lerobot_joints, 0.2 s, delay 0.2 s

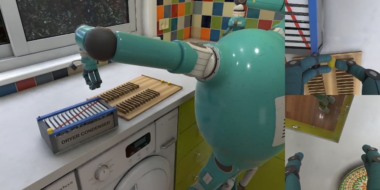R joints 71 104 -36 125 -63 99 -166, 311 -348 201, 1 1 -100, 84 54 1, 126, tips 0 -75 146, 12 74 147, -12 74 147. L joints 106 108 -98 103 -74 84 22, 373 495 121, 0 0 -100, 99 13 0, 5, tips 0 13 129, 12 -10 131, -12 -9 130. Torso joints 477. Base. Camera -514 767 525, 77 -46 -45, -52 -85 -3
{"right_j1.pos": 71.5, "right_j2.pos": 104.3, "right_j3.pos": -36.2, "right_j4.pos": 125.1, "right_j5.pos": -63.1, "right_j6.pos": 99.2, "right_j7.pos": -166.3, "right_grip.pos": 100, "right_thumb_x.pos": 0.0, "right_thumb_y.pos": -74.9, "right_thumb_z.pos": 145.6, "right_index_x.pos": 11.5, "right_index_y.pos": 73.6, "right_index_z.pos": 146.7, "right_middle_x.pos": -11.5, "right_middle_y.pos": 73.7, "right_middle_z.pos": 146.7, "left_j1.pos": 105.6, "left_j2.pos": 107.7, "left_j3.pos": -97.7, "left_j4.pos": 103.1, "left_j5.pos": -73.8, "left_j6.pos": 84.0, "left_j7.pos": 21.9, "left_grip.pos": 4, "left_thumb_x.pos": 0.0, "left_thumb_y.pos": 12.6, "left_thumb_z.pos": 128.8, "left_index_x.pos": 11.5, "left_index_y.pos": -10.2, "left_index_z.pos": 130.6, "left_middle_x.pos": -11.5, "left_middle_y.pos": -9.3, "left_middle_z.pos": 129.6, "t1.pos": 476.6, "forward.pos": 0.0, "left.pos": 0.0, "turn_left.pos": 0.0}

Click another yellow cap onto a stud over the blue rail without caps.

{"right_j1.pos": 71.5, "right_j2.pos": 104.3, "right_j3.pos": -36.2, "right_j4.pos": 125.1, "right_j5.pos": -63.1, "right_j6.pos": 99.3, "right_j7.pos": -166.3, "right_grip.pos": 100, "right_thumb_x.pos": 0.0, "right_thumb_y.pos": -74.9, "right_thumb_z.pos": 145.6, "right_index_x.pos": 11.5, "right_index_y.pos": 73.6, "right_index_z.pos": 146.8, "right_middle_x.pos": -11.5, "right_middle_y.pos": 73.6, "right_middle_z.pos": 146.8, "left_j1.pos": 101.1, "left_j2.pos": 113.3, "left_j3.pos": -97.5, "left_j4.pos": 92.0, "left_j5.pos": -73.4, "left_j6.pos": 84.7, "left_j7.pos": 4.8, "left_grip.pos": 0, "left_thumb_x.pos": 0.0, "left_thumb_y.pos": 8.2, "left_thumb_z.pos": 126.2, "left_index_x.pos": 11.5, "left_index_y.pos": -3.2, "left_index_z.pos": 126.6, "left_middle_x.pos": -11.5, "left_middle_y.pos": -5.8, "left_middle_z.pos": 127.6, "t1.pos": 476.6, "forward.pos": 0.0, "left.pos": 0.0, "turn_left.pos": 0.0}
